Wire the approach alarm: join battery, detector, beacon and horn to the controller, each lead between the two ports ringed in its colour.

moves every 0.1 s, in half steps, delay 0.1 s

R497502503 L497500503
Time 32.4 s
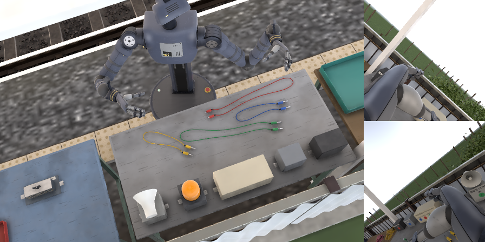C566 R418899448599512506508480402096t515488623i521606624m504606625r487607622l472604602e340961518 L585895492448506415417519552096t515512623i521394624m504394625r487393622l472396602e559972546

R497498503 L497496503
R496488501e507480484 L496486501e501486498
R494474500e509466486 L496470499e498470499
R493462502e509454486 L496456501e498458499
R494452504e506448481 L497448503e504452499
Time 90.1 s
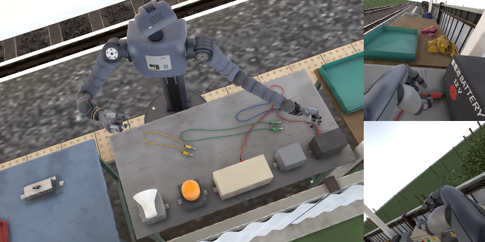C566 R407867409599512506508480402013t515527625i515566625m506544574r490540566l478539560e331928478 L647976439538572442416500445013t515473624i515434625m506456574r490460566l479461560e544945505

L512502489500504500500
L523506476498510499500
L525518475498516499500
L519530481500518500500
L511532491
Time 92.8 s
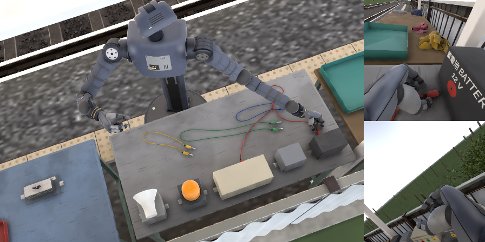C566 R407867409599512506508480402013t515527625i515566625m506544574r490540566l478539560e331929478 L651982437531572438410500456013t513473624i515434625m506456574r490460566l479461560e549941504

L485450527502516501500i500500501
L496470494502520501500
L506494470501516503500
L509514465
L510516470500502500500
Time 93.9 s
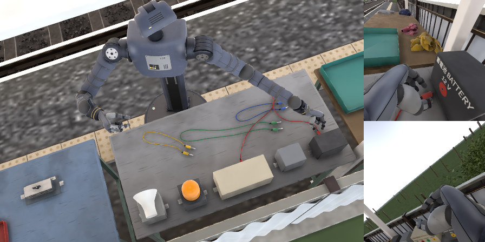C566 R407867409599512506508480402013t515527625i515566625m506544574r490540566l478539560e331928478 L650976434522573435405500468013t515473624i515433626m506456574r490460566l479461560e553937510

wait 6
L499500502494504498500
L502500501487506496500
L503500499485506495500
L503498497485506495500
L503498497485506495500
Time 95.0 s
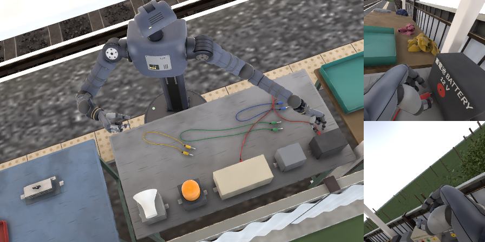C566 R407867409599512506508480402013t515527625i515566625m506544574r490540566l478539560e331928478 L650975433521569430404500471013t515473624i515433626m506456574r490460566l479461560e553938511

L504498495485506495500
L504500493485506495500
L506498494487506496500
L506498494492504498500
L504500493
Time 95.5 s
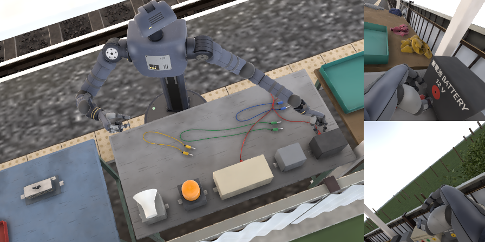C566 R407867409599512506508480402013t515527625i515566625m506544574r490540566l478539560e331928478 L651974430520557420403501477013t515473624i515433626m506456574r490460566l479461560e554936512

L500502494
L502500494
hold
hold
L499500502
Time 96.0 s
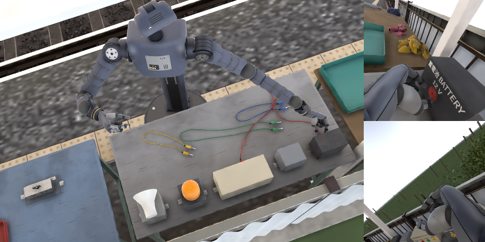C566 R407867409599512506508480402013t515527625i515566625m506544574r490540566l478539560e331928478 L652974428519556419403501477013t515473624i515433626m506456574r490460566l479461560e555935510

hold
hold
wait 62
L494484517
L488466532500498500500
L480452548504490501500
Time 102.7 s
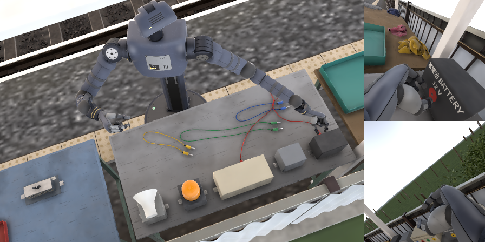C566 R407867409599512506508480402013t515527625i515566625m506544574r490540566l478539560e331928478 L652973429519556419403501477013t515473624i515433626m506456574r490460566l479461560e555935512

L473450556510480503500e463532522
L476470549515472507500e463532496
L481500532516468507500
L490530511516468509500
L496550499516470509500
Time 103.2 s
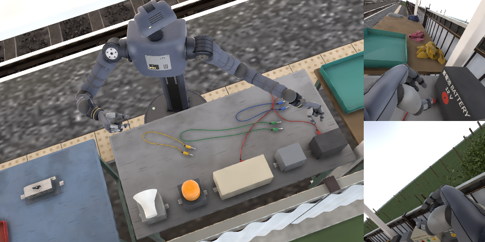C566 R407867409599512506508480402013t515527625i515566625m506544574r490540566l478539560e331929478 L647964441531564430409500460013t515473624i515433626m506456574r490460566l479461560e546943516

L501558492511478506500
L504550489505488504500
L501530492
L500510500502498501500
hold
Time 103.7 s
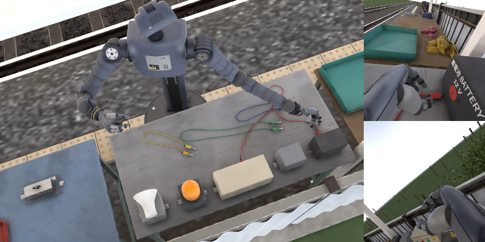C566 R407867409599512506508480402013t515527625i515566625m506544574r490540566l478539560e331928478 L647976439538571441416500445013t515473624i515433626m506456574r490460566l479461560e543945505

hold
L510502489500504500500
L521506475500510500500
L524516472500516500500
L519528479499518502500
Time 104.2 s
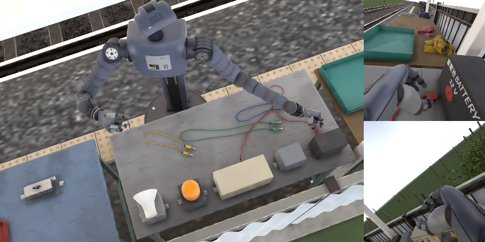C566 R407867409599512506508480402013t515527625i515566625m506544574r490540566l478539560e331928478 L650977436536572440414500449013t515473624i515433626m506456574r490460566l479461560e545943502

L512530489499512502500
L505528497
L499526502
L499520502
hold
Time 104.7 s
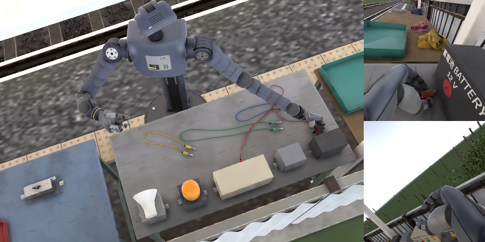C566 R407867409599512506508480402013t515527625i515566625m506544574r490540566l478539560e331928478 L652984433531572438411499455013t515473624i515433626m506456574r490460566l479461560e549940499

L497506503
Lt500500501
hold
Lt500497501i500505500
Lt499495500i500506500
L498504506t499494500i500507500
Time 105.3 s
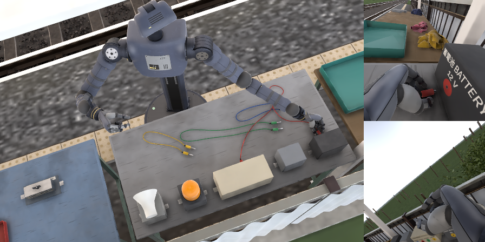C566 R407867409599512506508480402013t515527625i515566625m506544574r490540566l478539560e331928478 L652985433531572438411500455012t516472625i515434626m506456574r490460566l479461560e549940499

Lt499493499i500507499
Lt499494500i501507500
Lt499499499i500504499
Lt499493498i501507498m500500499l500500499
Lt500487495i502513495m500500497r500500497l500500497
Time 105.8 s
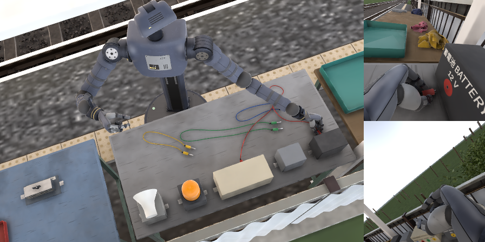C566 R407867409599512506508480402013t515527625i515566625m506544574r490540566l478539560e331929478 L652984433531572438411500455004t516467625i516441627m506456574r490460566l479461560e549940499

L499504502t501482494i503516494l501500497
Lm500500497r500500497
L498502506i503516494m500500497r500500497l501499498
L494490517m500500497l500500498
L490476530500502500500t500486496i502514495m500500497r500500497l500500498
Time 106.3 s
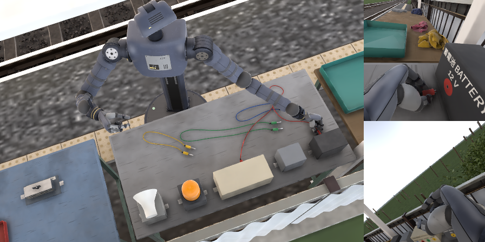C566 R407867409599512506508480402013t515527625i515566625m506544574r490540566l478539560e331928478 L652985433531572438411499455002t516466624i516442626m506456570r490460562l479461556e549940499

L484454548500506500500t501491497i501509497m500500497r500500497l500500498e496510558
L481442553500510500500t501492498i500507498m500500497l500499498e502504572
L485450527502516501500t502491497i501508497m500500497r499499498l500499498e513490551
L494470492502520501500t502489497i501510497m500500497
L506494470502516501500t502491497i501508497r500499498l500499499
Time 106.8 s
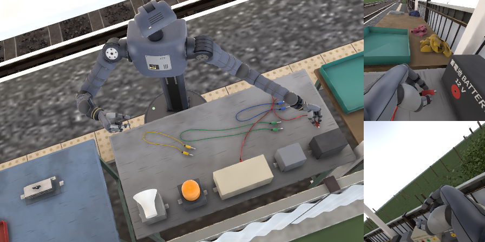C566 R407867410599512506508480402013t515527625i515566625m506544574r490540566l478539560e331929478 L648974443526573436408500461003t515467624i516442626m506456566r490460558l479460553e548941515

L509514465t501492498r500499499
L510516470500504500500r500498499
L507514479
L503506490i501507498m500500501
hold
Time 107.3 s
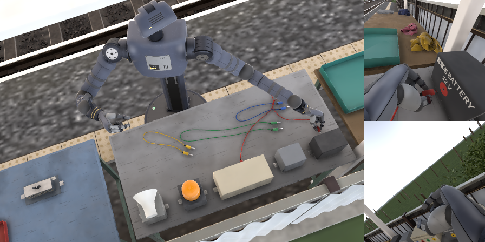C566 R407867409599512506508480402013t515527625i515566625m506544574r490540566l478539560e331928478 L650975434521573435405500469003t516467625i516442625m506456564r490458557l478459552e552938510

hold
hold
L503502499498500499500
L504502495496500499500
L506502489496500499500
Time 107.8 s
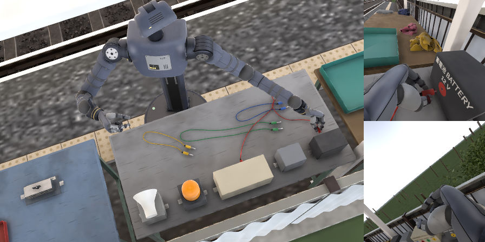C566 R407867409599512506508480402013t515527625i515566625m506544574r490540566l478539560e331928478 L650975433521573435405500469003t516467624i516442626m507456565r490457557l478459552e553938509

L506502487496500499500
L506500489
L503500490
L502500492
L502500494
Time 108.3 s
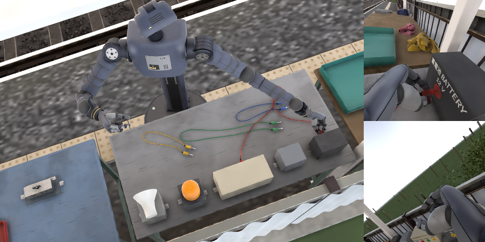C566 R407867409599512506508480402013t515527625i515566625m506544574r490540566l478539560e331928478 L651976430522571433405500469003t515467624i516442626m507456565r490457557l478459552e553937505

hold
Lt503490497i501509497m500500499
Lt504488497i502511497
Lt504487496i502512496m500499499l500500499
Lt504483494i503516494
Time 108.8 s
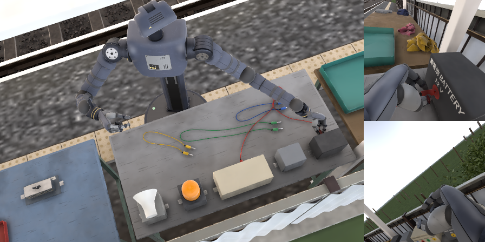C566 R407867409599512506508480402013t515527625i515566625m506544574r490540566l478539560e331928478 L652975429522571433405500469003t515466624i516442626m507456564r490457557l478459552e554936504

L499502497t505475490i504524489
L497504495t505473489i505526488
L497504491r500500499
L498502487i504527487m500500499l500499500
L499502485i505526488
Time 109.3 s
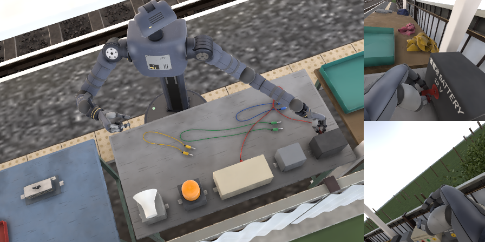C566 R407867409599512506508480402013t515527625i515566625m506544574r490540566l478539560e331928478 L652976429522571433405500469002t515465624i516442626m507455563r490457557l478459551e554936504

L501502485
L500504487
L498504487
hold
Lt507474489r500499500
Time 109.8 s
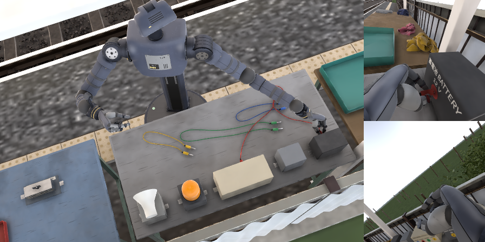C566 R407867410599512506508480402013t515527625i515566625m506544574r490540566l478539560e331928477 L652976428522572434405500468001t514465624i516442626m507455563r490457556l478458551e554936502

hold
L500504494t505480493i504520492
L500502500t501493498i501507498r500501500
L500502506t499501500i499499500
L498504506t499502500i498498500
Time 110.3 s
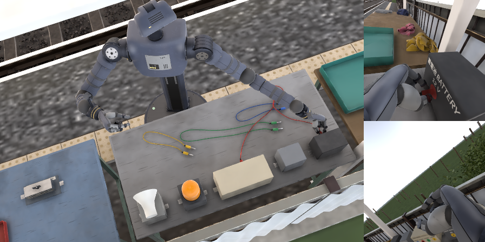C566 R407867410599512506508480402013t515527625i515566625m506544574r490540566l478539560e331928478 L652975428522571433405500469002t516465624i519442626m507455563r490457556l478458551e554936502

L498504508t500503500i499497500
R501500504 L495504515t500504500i499496500
L495504522t499505500i498495499m500501505r500502503l501502502
L494504525t500503500m500501504r500502506l500501503
L493502523i500498500m500501508r500500505l500501504
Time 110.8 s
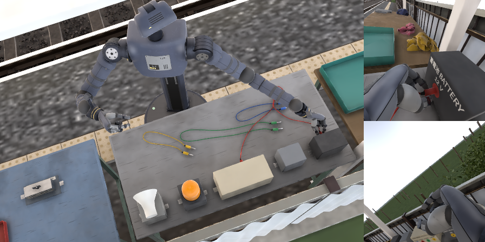C566 R407867409599512506508480402013t515527625i515566625m506544574r490540566l478539560e331928478 L651976430522571433405500469009t515470624i515436626m507455563r490458557l478458551e553937505

L491504520m500500505r500500503l500501503
L493504516r500500502l501502504
R499502504 L496502507m500500502r500500502
Lm499500502r500500502l501501503
L499502502r500500502
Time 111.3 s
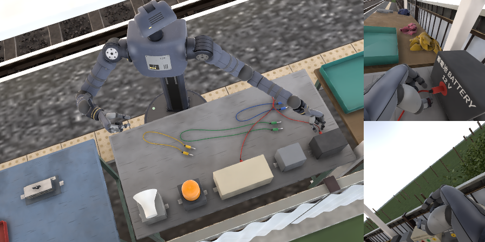C566 R407867409599512506508480402013t515527625i515566625m506544574r490540566l478539560e331929478 L650976434522571433405500469012t515472624i515434626m507456571r490459563l479461557e551939509

Lm500500502r500500502
Lt500496500i500506500m500500502l500500501
L500498500t500495500r500500501
L501498496i500507500
Lt500496500i501507500
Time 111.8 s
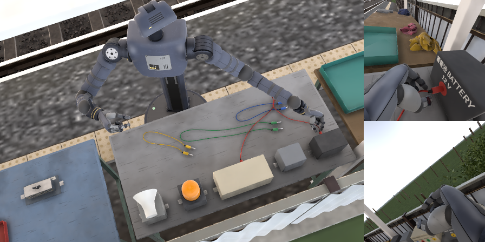C566 R407867409599512506508480402013t515527625i515566625m506544574r490540566l478539560e331929478 L650976433522571433405500469005t515468624i516439626m506456574r490459566l479461559e552939509

L500500500t500496500i501507500
L500500500t500496500i501507499
Lt500496500i501508498
Lt500499500i501504499
Lt501491497i502511496m500500499r500500499l500499499
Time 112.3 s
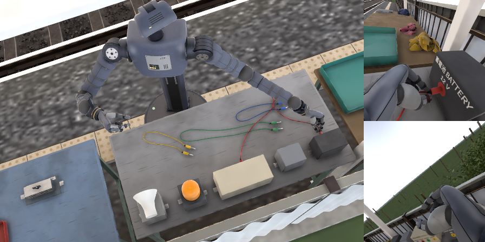C566 R407867409599512506508480402013t515527625i515566625m506544574r490540566l478539560e331929478 L650976433522571433405500469000t515464625i516446626m506456574r490459566l479461559e552938508

L498500499t501483494i503519493m500500497r500500497l501500498
L499498496t502479492i504523490l501500497
L501498492m500500497r500500497l501500497
L502498486m500500497r500500497
L501500485m500500497l500500498
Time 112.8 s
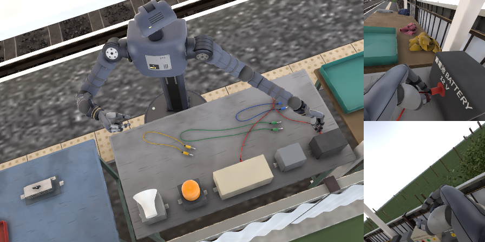C566 R407867410599512506508480402013t515527625i515566625m506544574r490540566l478539560e331929478 L650976433522571433405500469000t515463624i517448626m506456571r490459563l479461557e552938508

L500502487m500500497r499500497l500500498
L501502485
L501502484m500500497r500499497l500499498
R499502497 L499502483
L499502483498502499500m500500497r500499498l500499498
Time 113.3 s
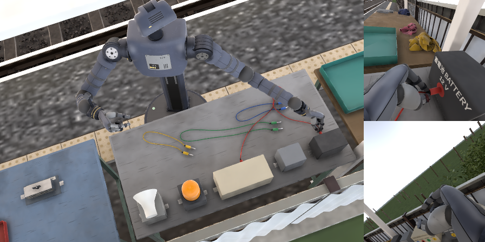C566 R407867410599512506509480402013t515527625i515566625m506544574r490540566l478539560e331929478 L650976432522572434405500468000t513462624i516447626m506456567r490459559l479461554e552938506

L499502483
L500502481m500499498r499499498l500499499
hold
R501504496 L501500479
L499500477
L499500477
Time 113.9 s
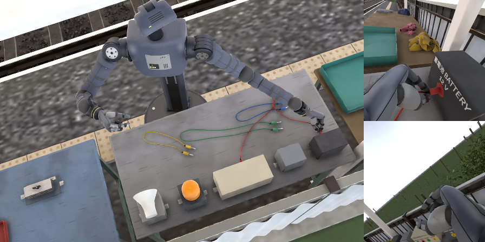C566 R407867410599512506508480402013t515527625i515566625m506544574r490540566l478539560e331928478 L651976432522572434405500468000t512462624i516447626m506455563r490458556l478459551e552938506

hold
L501502477
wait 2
L502500480
Le506490481
hold
L501500477
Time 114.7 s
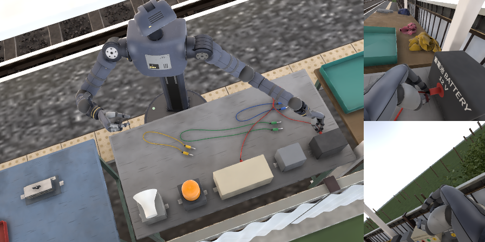C566 R407867410599512506508480402013t515527625i515566625m506544574r490540566l478539560e331928478 L651976432522572434405500469000t512462624i516447626m506455563r490458556l478459551e553937506

L501500479
L501502485
L500502494
L498502499
L497502501
L497502501
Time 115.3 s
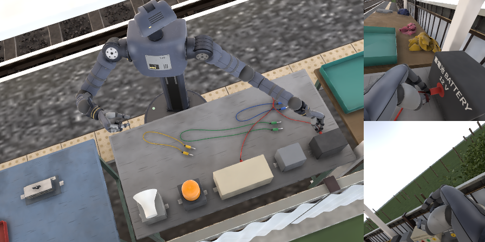C566 R407867410599512506508480402013t515527625i515566625m506544574r490540566l478539560e330928478 L651976432522572434405500469000t512462624i516447626m506455563r490458556l478459551e553937507

R501502503 L499502504
L498502506
hold
R499500502 Lt503487496i503516494m500500499r500499499l500499499
Lt502492497i502511496
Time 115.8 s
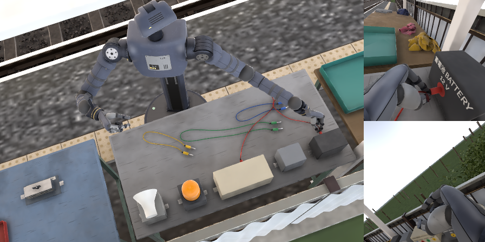C566 R407867409599512506508480402013t515527625i515566625m506544574r490540566l478539560e331928478 L651976432521571433405500470000t514462624i516448626m506455563r490458556l478459551e553937508

hold
Lt501495498i500505498m500501503r500501502l500501501
L497500503t501503500i499494500m500501506r500502506l501501503
R498502506 Lt501508500i498487499m500501510r500502509l501503506
L497500503t501509500i498486499m500500509l501502507
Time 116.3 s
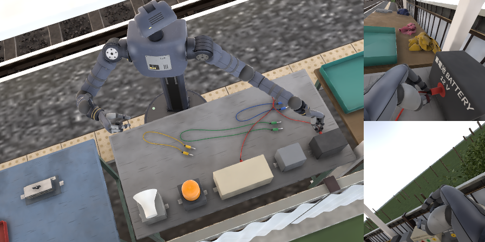C566 R408867409599512506508480402013t515527625i515566625m506544574r490540566l478539560e331928477 L651977433521571433405500469000t514464624i517446626m506456565r490458558l478459552e553937508

Lm500500506
R499500504 Lt500503500i499496500m500500502r500500502l500500503
hold
Lr500500501
hold
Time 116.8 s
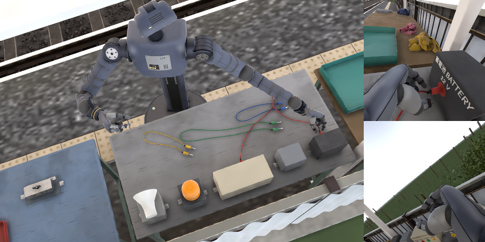C566 R407867409599512506508480402013t515527625i515566625m506544574r490540566l478539560e331928478 L650976433521571433405500469013t515473624i515434625m506456574r490459565l478461559e552938509

hold
L498500506
L498498508
L493486516
L485472527500498500500
L467464542500488500500
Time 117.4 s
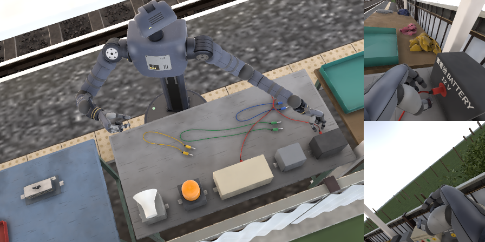C566 R407867409599512506508480402013t515527625i515566625m506544574r490540566l478539560e331928478 L649974435522571433405500469013t515473624i515434625m506456574r490459566l478461559e552938511

L451464553500476500500
L444470555500468500500e445542514
L444478549500464500500
L448486544500462500500
L447492540500462500500
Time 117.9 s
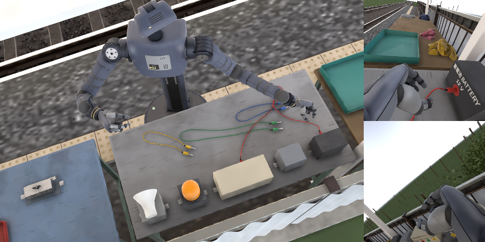C566 R407867409599512506508480402013t515527625i515566625m506544574r490540566l478539560e331928478 L637966448538571441416500446013t515473624i515434625m506456574r490459566l478461559e540948518

L448494538502462501500
L448496536501464503500e459522472
L449500534499464502500e461518471
L450502532500462500500e462516469
L452504531500462500500
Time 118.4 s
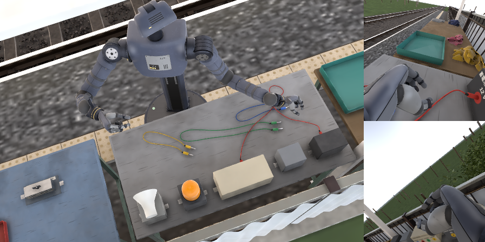C566 R407867409599512506508480402013t515527625i515566625m506544574r490540566l478539560e331929478 L624965458555572457438500421013t515473624i515434625m506456574r490459566l478461559e526955514

L452506531502462501500
L453508529501464503500
L455508527499464502500
L457510528500462500500
L457512528502462501500
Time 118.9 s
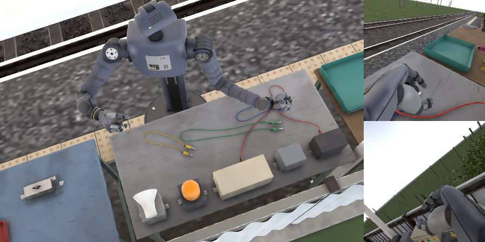C566 R407867409599512506508480402013t515527625i515566625m506544574r490540566l478539560e331928478 L613965466564573476465500406013t515473624i515434625m506456574r490459566l478461559e516958507

L458514526501464503500
L460514525499464502500e486498466
L464516526500462500500e490496467
L467520525500462500500e491494463
L472526522499464502500
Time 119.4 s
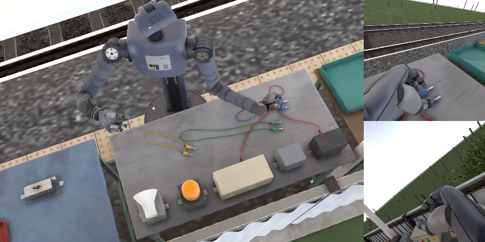C566 R407867409599512506508480402013t515527625i515566625m506544574r490540566l478539560e331928478 L601969474569573502503500400013t515473624i515434625m506456574r490459566l478461559e510958499

L477528520501466503500
L486530517501474503500
L496530513500484500500
L499520510
hold
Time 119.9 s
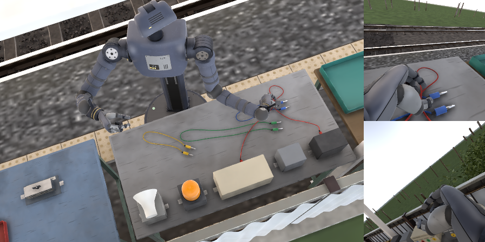C566 R407867409599512506508480402013t515527625i515566625m506544574r490540566l478539560e331928478 L597976479566573518526500403013t515473624i515434625m506456574r490459566l478461559e509957493

hold
hold
L522502497499500502500
L540506492499498502500
L540520492
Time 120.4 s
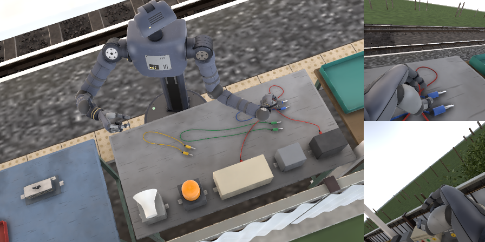C566 R407867409599512506508480402013t515527625i515566625m506544574r490540566l478539560e331928478 L600976479565574518526500404013t515473624i515434625m506456574r490459566l478461559e510957493

L527532496497498501500
L511526504
L499514508
L496510511
L496512511
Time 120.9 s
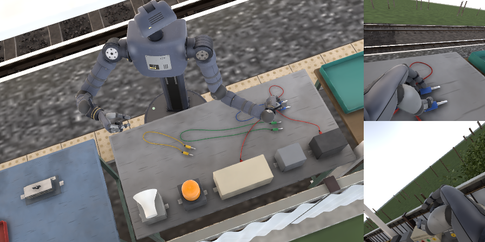C566 R407867409599512506508480402013t515527625i515566625m506544574r490540566l478539560e331928478 L604982478564574518528500404013t515473624i515434625m506456574r490459566l478461559e515955490

L499512510
L497512510
L498510508
L498510508
L498508508
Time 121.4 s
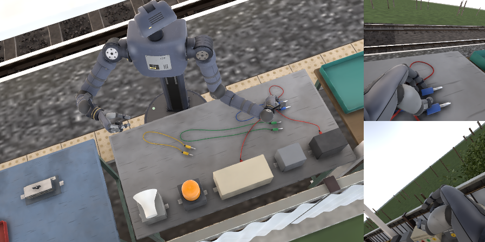C566 R407867409599512506508480402013t515527625i515566625m506544574r490540566l478539560e331928478 L604984480564574518527500404013t515473624i515434625m506456574r490459566l478461559e513956492

L498506508
Lt500494499i501504499
L501506504t500485496i502512497m500500497r500500497l501500498
Lt501478493i503519493
Lt500483495i502515495m500500497r500500497l501499497
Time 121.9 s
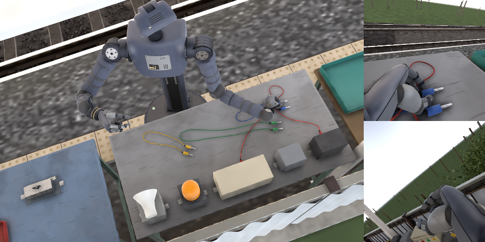C566 R407867409599512506508480402013t515527625i515566625m506544574r490540566l478539560e331928478 L604985481565574518527499404003t517466623i516441623m506456572r490459564l479461558e513956493

Lt499493498i501506498m500500497r500500497l501499497
L499504502t499493498m500500497
L499506502t499491498i501508498m500500497r500500497l500500498
Lt499490497i501510497m500500497r500499497l500500498
Lm500500497l500500498
Lt500489497i502511497m500500497r500499497l500499498
